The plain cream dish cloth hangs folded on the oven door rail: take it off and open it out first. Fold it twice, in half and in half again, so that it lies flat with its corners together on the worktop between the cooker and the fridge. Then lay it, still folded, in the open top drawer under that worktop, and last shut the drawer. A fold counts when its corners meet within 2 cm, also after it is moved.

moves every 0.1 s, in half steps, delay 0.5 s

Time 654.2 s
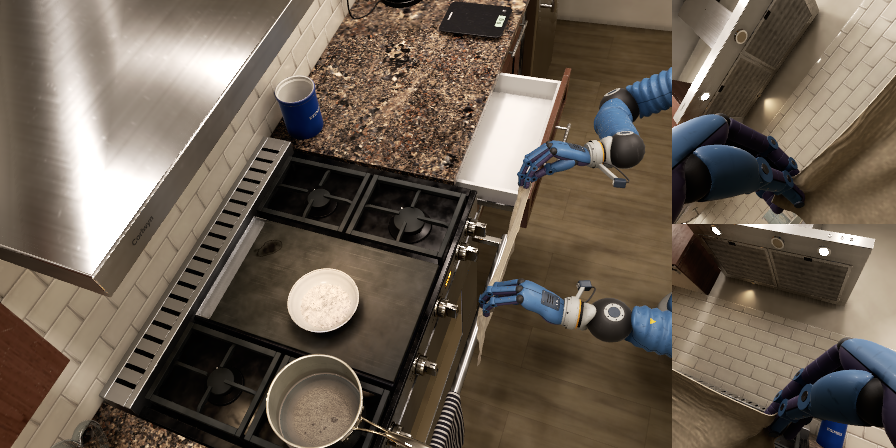C552 R568800489420553473441424526000t505540642i516542641m508551647r489543638e660855597 L534800411419556519552582477000t512459642i522451642m506448642r490456637e706794359

R453524526 L453538520496496498500
R455522526 L453536520496496496500
R457520524 L455530520496496496500
R457518522 L457526518498496498500t505472494
R459516520 L459522514498496500500
R463512520 L461518512
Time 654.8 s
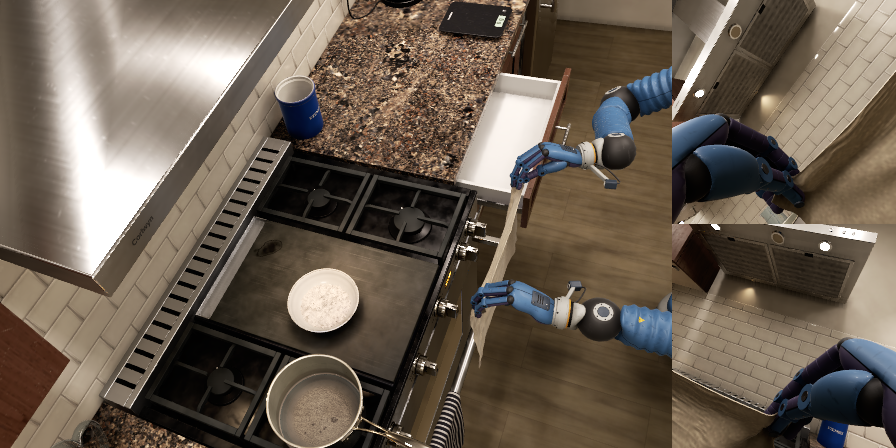C552 R563804492420553473441424526000t505540642i516542641m508551647r489543638e661854599 L528805413420557517553582477000t512459642i522451642m506448642r490456637e702795364

R467512518 L467518512500498500500
R475514515 L474518509
R485520511 L486522503
R496524504 L496528498
R504532500 L504534496
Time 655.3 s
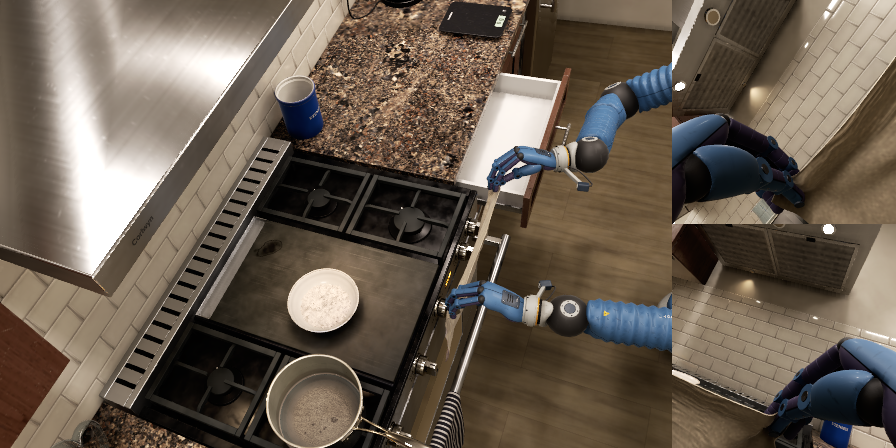C552 R550811497420553473441424526000t505540642i516542641m508551647r489543638e661854603 L516813418421559514555580475000t512459642i522451642m506448642r490456637e692798379

R506536500 L508538494
R506536500 L508542492
R508538498 L508540494
R508538498 L508542494
R508536498 L508538494
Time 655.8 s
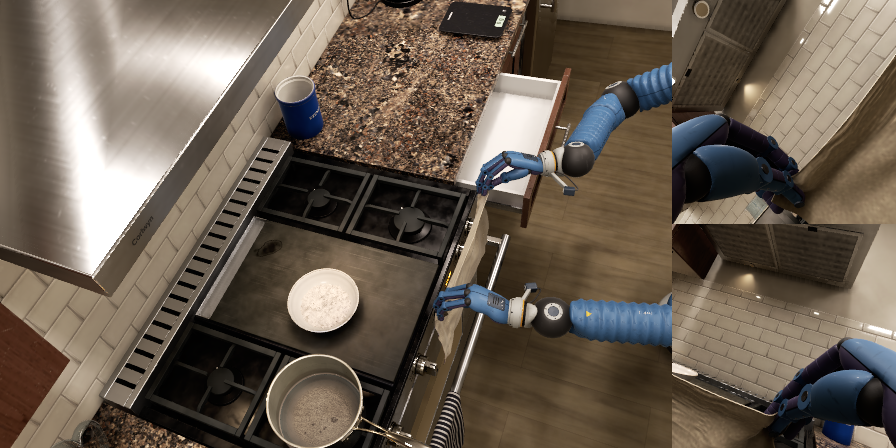C552 R545818500420553473441424526000t505540642i516542641m508551647r489543638e663854604 L510821421421559513555580475000t512459642i522451642m506448642r490456637e686802390

R506522500 L508522494
L506504496
hold
hold
hold
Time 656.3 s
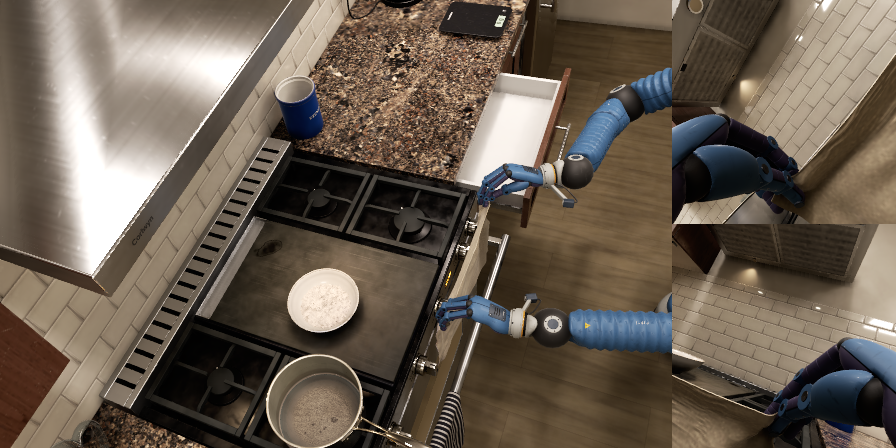C552 R546829499420553473441424526000t505540642i516542641m508551647r489543638e667859605 L511833420421559513555580476000t512459642i522451642m506448642r490456637e687811393

hold
hold
hold
hold
hold
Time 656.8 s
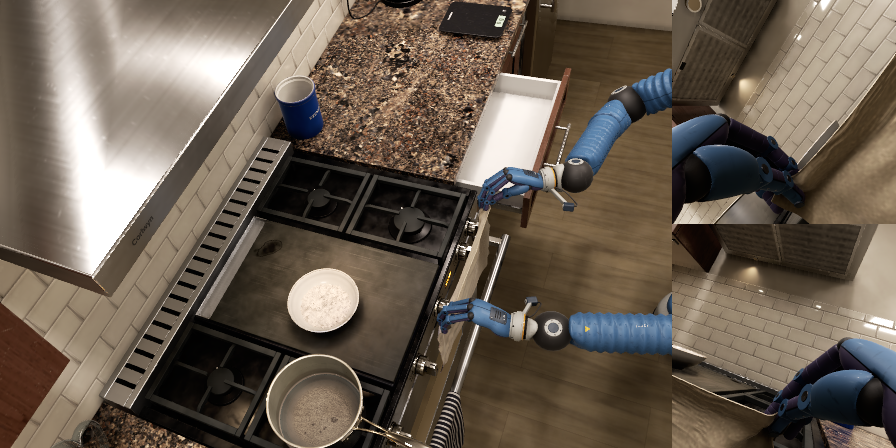C552 R546832499420553473441424526000t505540642i516542641m508551647r489543638e669860605 L512835420421559513555580475000t512459642i522451642m506448642r490456637e688814394

hold
hold
hold
hold
R518516495 L515516489
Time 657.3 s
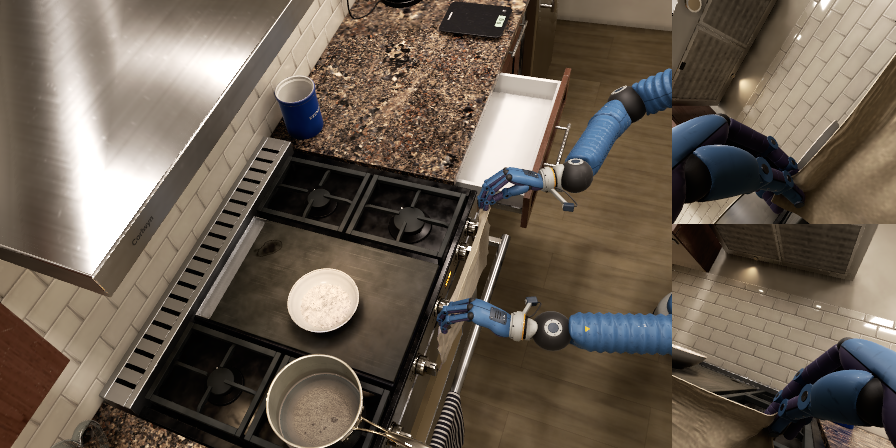C552 R546832499420553473441424526000t505540642i516542641m508551647r489543638e669860605 L512835420421559513555580475000t512459642i522451642m506448642r490456637e688814394

R529540488 L529540484500500498500
R535550484 L535552480
R535546484 L535548480500500498500
R537548486 L535550482
R537548486502502502500 L533550482500498498500
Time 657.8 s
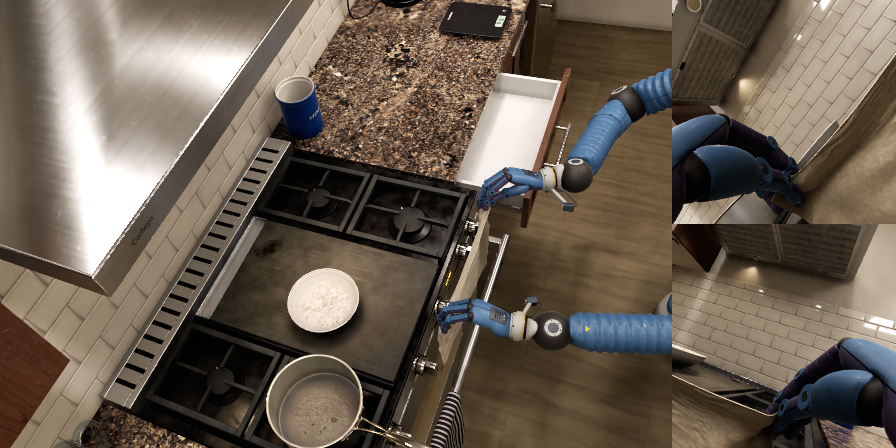C552 R546832499420553473441424526000t505540642i516542641m508551647r489543638e669860605 L512835420421559513555580475000t512459642i522451642m506448642r490456637e688814394

R537548486502502504500 L533548482
R539546484502500504500 L535548482
R545542482504500508500 L539544480502500504500
R549540479507500512500 L541538478504500508500
R549538477507500514500 L543536478507500512500e539582524
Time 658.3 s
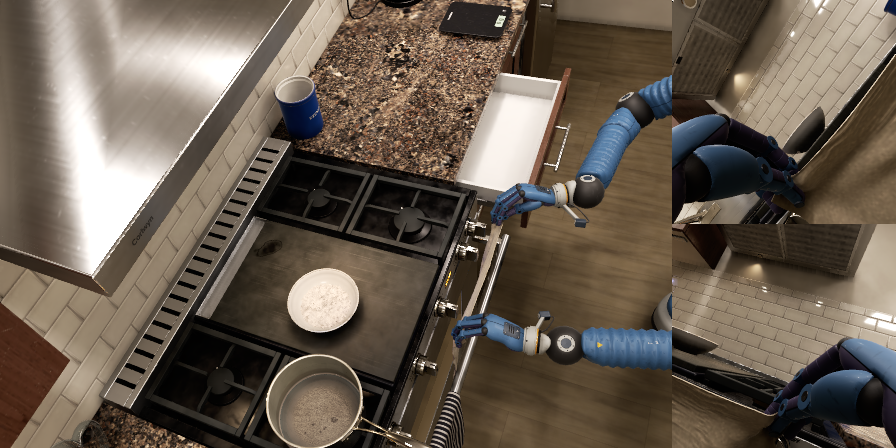C552 R554845496420553473441424526000t505540642i516542641m508551647r489543638e676867605 L520848417422561513557578475000t512459642i522451642m506448642r490456637e695823389

R551536477507500514500 L543532478507500516500
R547540482509500518500 L541538478507500518500
R543546484509500520500 L537540480509500520500
R537552484509500522500 L533546480511498521500
R531554486511502523500e516512493 L527548485511498523500
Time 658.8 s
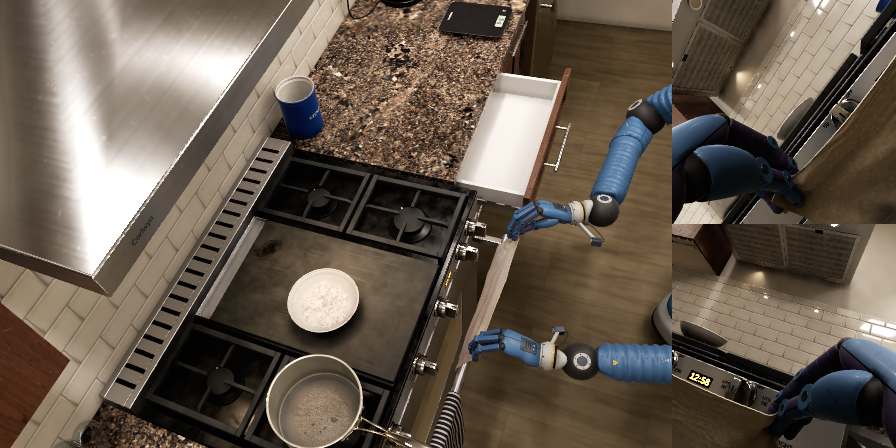C552 R566859491416549475446419524000t505540642i516542641m508551647r489543638e685875603 L530862413420558514555580476000t512459642i522451642m506448642r490456637e704837386

R524554491511502523500 L521548487509498524500
R516550493509500522500 L515546489509498522500
R510546495509500520500 L510540491509498520500
R506542498509500518500 L506536494509500518500
R504538500509500516500 L504534494507500516500
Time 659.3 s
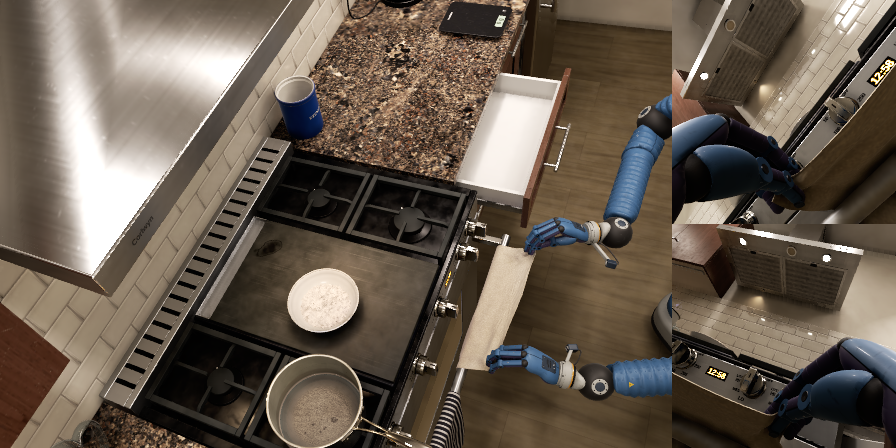C552 R576872486409536478460410518000t505540642i516541641m508551647r489543638e693881602 L538873409412543518540590483000t512459642i522451642m506448642r490456637e714858396

R504536500507500514500 L504532494507498514500
R502520500505500510500 L504516496505498510500
R502502500
hold
hold
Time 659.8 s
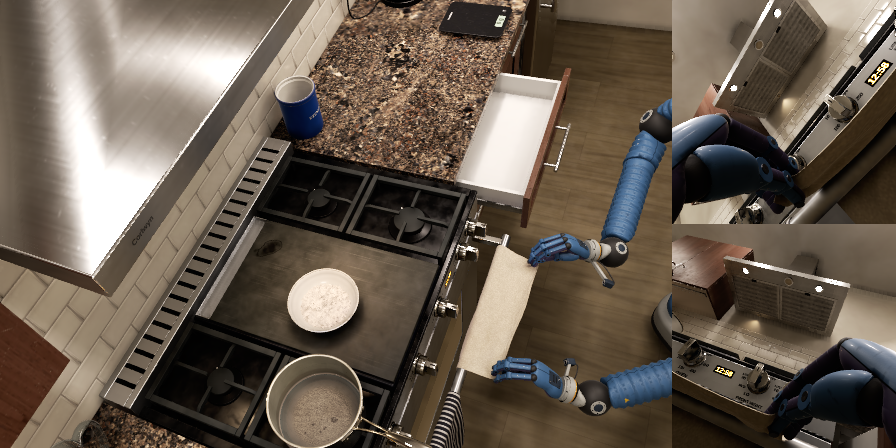C552 R578885485404521480477403511000t505540642i516541641m508550647r489543638e695883600 L540884408405525521523597490000t512459643i522451642m506448642r490456637e711862411

hold
hold
L502492496
hold
hold
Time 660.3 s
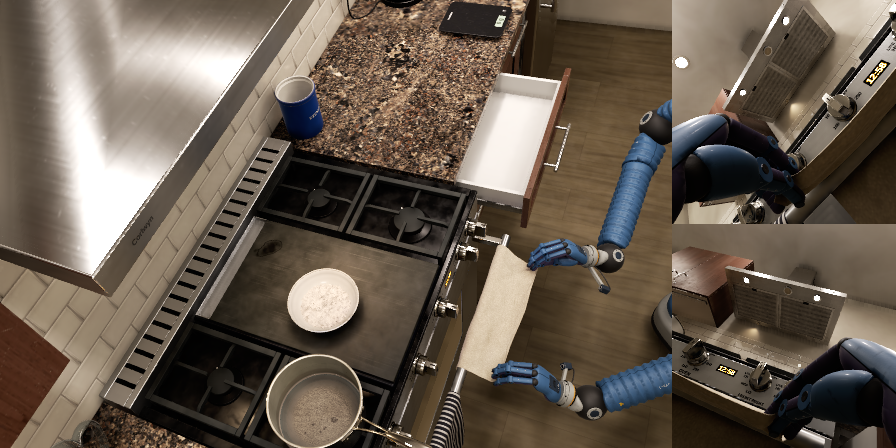C552 R578890485403517480481402508000t505540642i516541641m508550647r489543638e695883599 L541888408404519521518598492000t512459643i522451642m506448642r490456637e705857415

hold
hold
hold
hold
hold
hold
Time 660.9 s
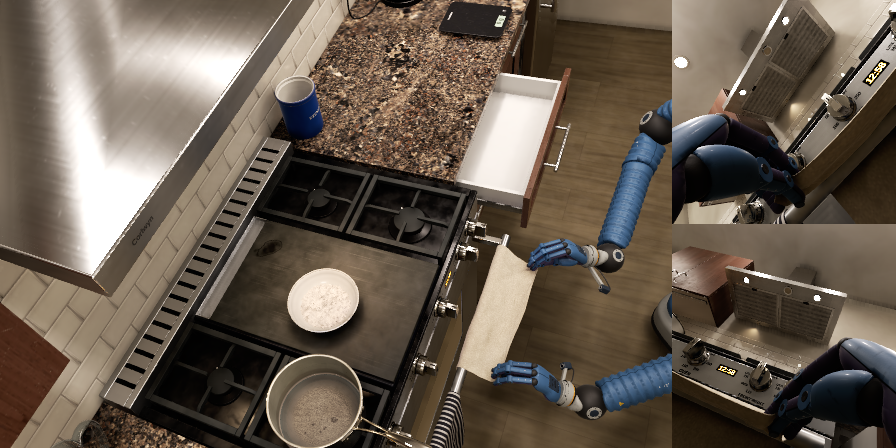C552 R578890485403517480481402508000t505540642i516541641m508550647r489543638e695883599 L540888408404520521518598492000t512459643i522451642m506448642r490456637e705857415

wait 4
L504492494
R506494500 L506494492
R512496497 L515496487500500496500
R516500495 L523500485498500492500
R512506497502502504500e496498496 L521506485498498492500
R506512500504502506500 L509508490498498494500
R496518504504500508500 L500516494498500496500
R490524507505500510500 L492518498498500496500
R488524507505500512500 L488520501498500494500
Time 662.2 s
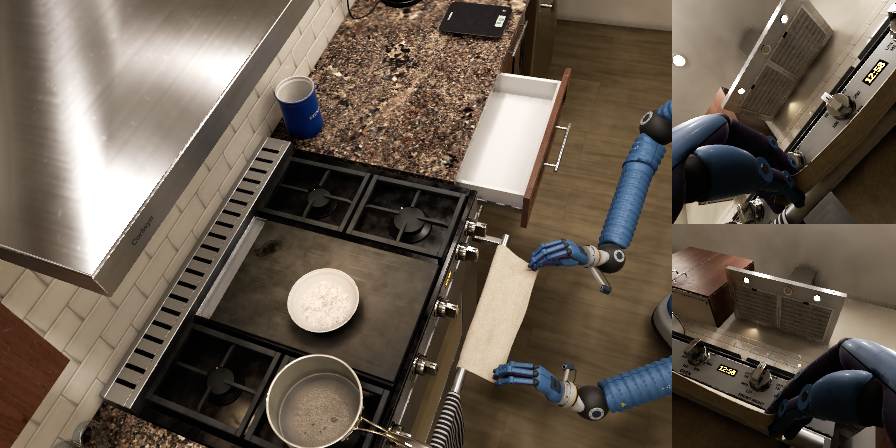C552 R579890485403517480481402509000t505540642i516541641m508550647r489543638e695883599 L542889407405522521520597491000t512459643i522451642m506448642r490456637e707859414

R490522505505500510500 L490514501
R494510504 L496504498
R500498502502502504500 L502496496
L506494494500498498500
hold
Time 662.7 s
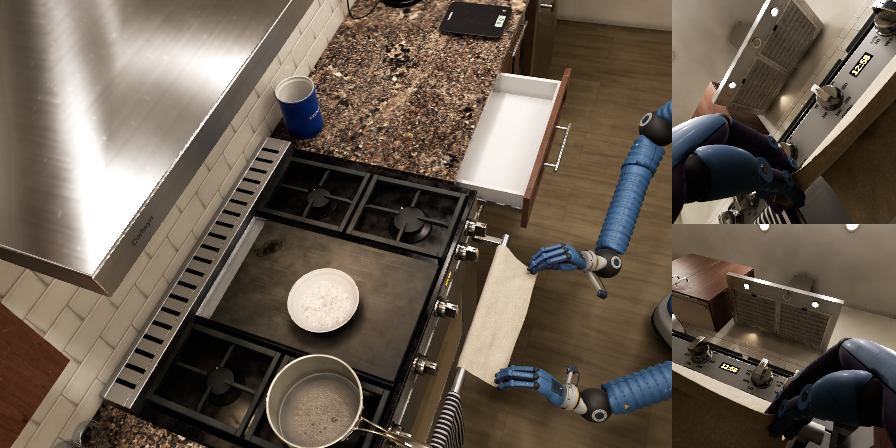C552 R579896486403512481487401506000t505540642i517541641m508550647r489543638e694883598 L542895407406527520526596489000t512459643i522450643m506448642r490456637e709860413

hold
hold
hold
hold
hold
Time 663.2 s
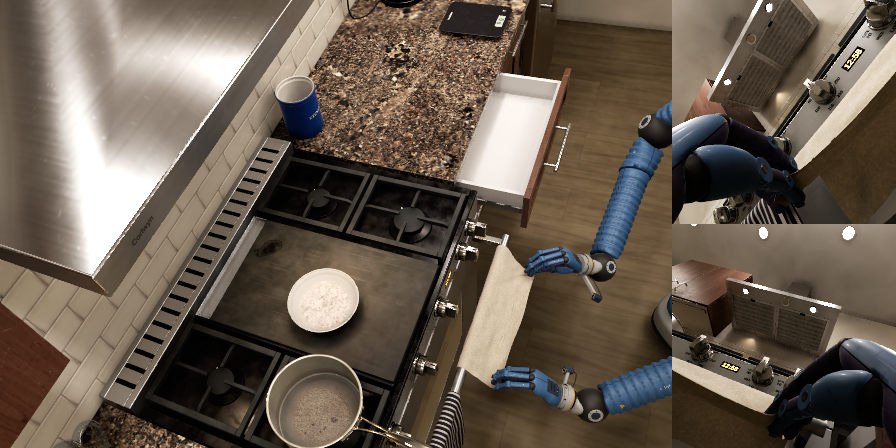C552 R577899486402508481491401505000t505540642i517541641m508550647r489543638e693883596 L541897407406529519527595488000t512459642i522450643m506448642r490456637e705856414

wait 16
Lr500501500
hold
hold
hold
hold
hold
L508496492
L509498490
L510498491
R502494502502500500500t511528495 Lt505473494
Rt509520498i503491495m498488492r500502500 Lt504482497i498511494m500508497r500497500
Rt506503501i504502499m498498495r500508500 Lt503499501i500503498m500502499r500492500
Rt505491502i504512501m499505497r500512500 Lt502511501i501497499m500498499r500491500
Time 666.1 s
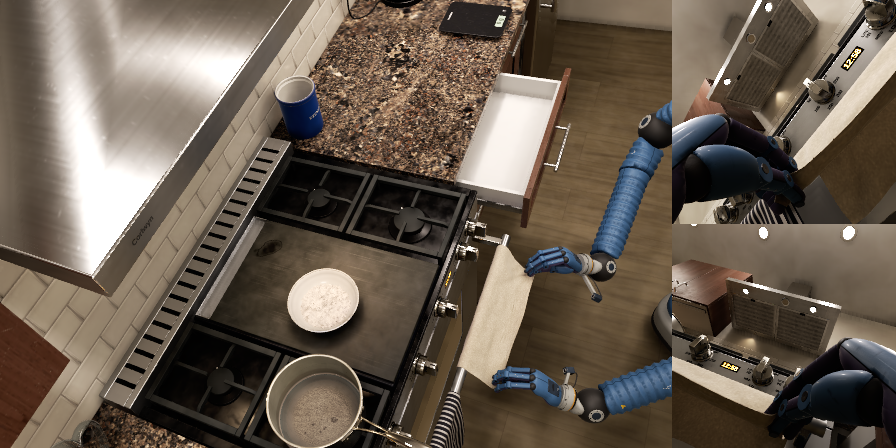C552 R577899486402508481491401505000t505540642i517541641m508550647r489543638e693883596 L541898407406529519527595488000t512459642i522450643m506448642r490457637e706857414

Rt510487502i502514501m499503496 Lt502513501i500496499m500498499r500492500
Rt510487502i502511501m499501496 Lt501512501i500496500
R502494498t505495500i501504500m500500498 Lt500505500i500498500
Rt500499500i500499500 Lt500501500
Rt498498500i500501500m500503501r500504500 Lt500502500i500498500m500498500r500497500
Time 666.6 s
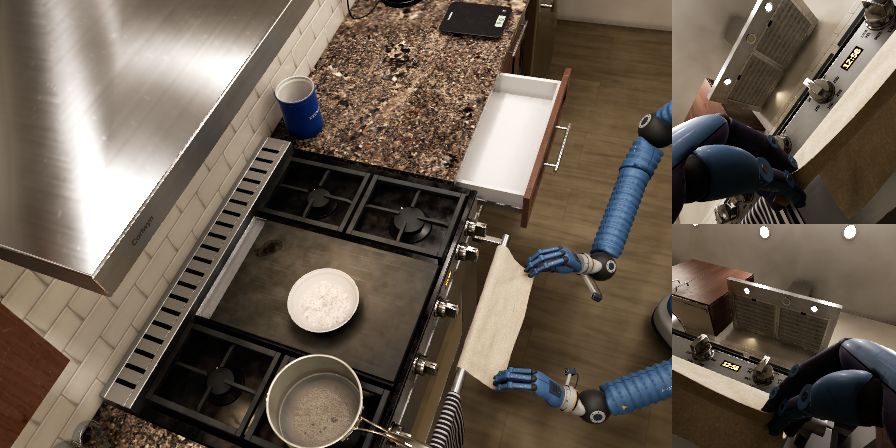C552 R577899486402509481490401505000t506540642i521543641m507553646r489548638e693883596 L542898407406529519527595488000t514461643i523449643m506447643r490451637e706858414

Rt499495500i500504500m500505501r500505500 Lt500505500i500495500m500495500r500494500
Lr500495500
hold
Ri500501500m500501500r501501500 Lt500502500
Rt500495500i500504500m500504500r501504500 Lt500505500i500496500m500496500r500496500
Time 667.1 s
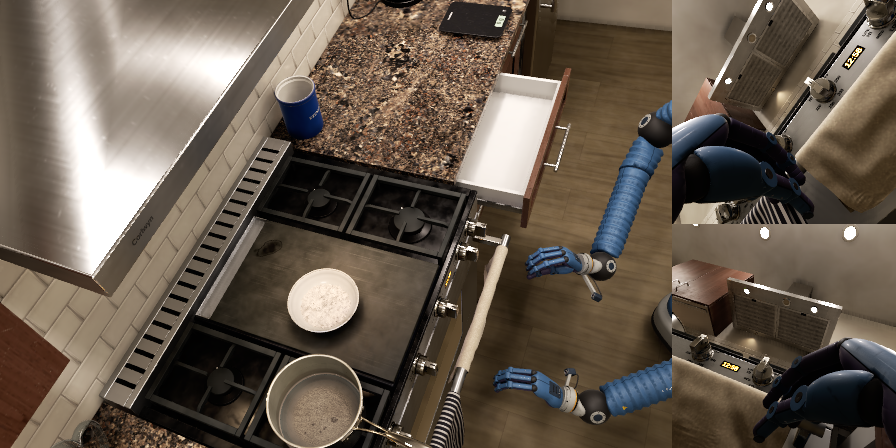C552 R577899486402509481490401504012t516528644i523556642m506554641r489555638e693883596 L542898406406529519527595488011t515472644i523445642m506445642r490445637e706857413

Rt500494500i500505500m500506500r500506500 Lt500507500i500494500m500494500r500495500
hold
Rt500497500i500502500 Lr500498500
hold
R506498500t500498500i500502500m500501500r500501500 L506494498t500502500i500499500m500499500r500498500
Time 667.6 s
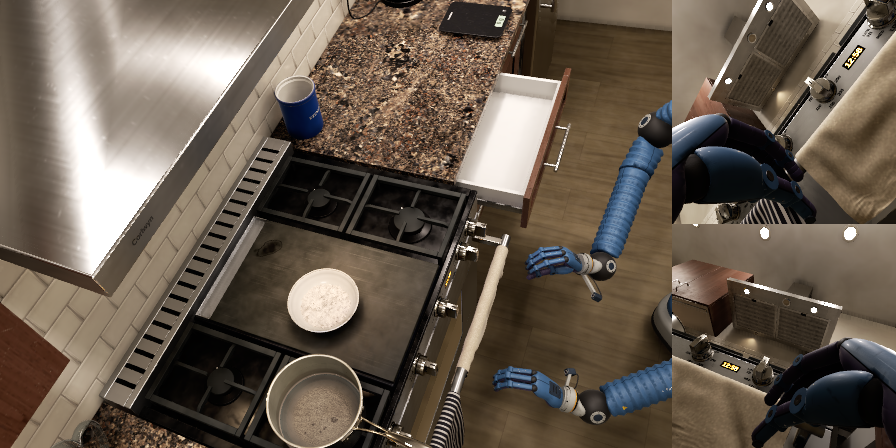C552 R577899486402509481490401504020t515524644i523560642m506559642r489560638e693883596 L542898406406529519527595488020t515476644i523441642m506441642r490440637e706858413

R520504499 L519498489
R534510496t500498500m500501500r500501499 L533502478t500502500i500498500m500498500r500498500
R542510494i500501500m500502500r500502499 L543504474
R542506490500502498500i500501500e516510495 L543498476500502500500
R543500480498506494500e521516485 L547496484502508498500
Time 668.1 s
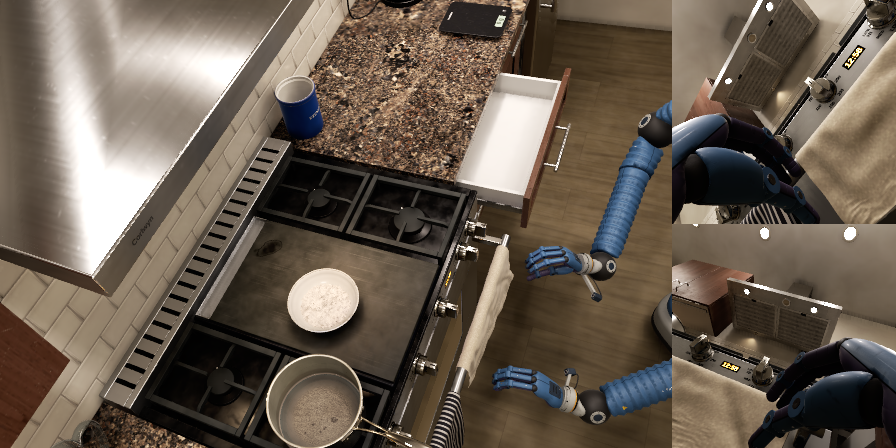C552 R577899486402509481490401504032t515518644i523565642m506565642r489566638e693883596 L542898406406529519527595488033t515482644i523435642m506435642r489434637e706858413

R545496472497510490500e529522473 L550490491502510496500
R546492466497512488500e532526464 L552488493502512494500
R542490468497512490500 L550486495502512494500
R527492479498508494500 L532490496
R510494491 L512494501
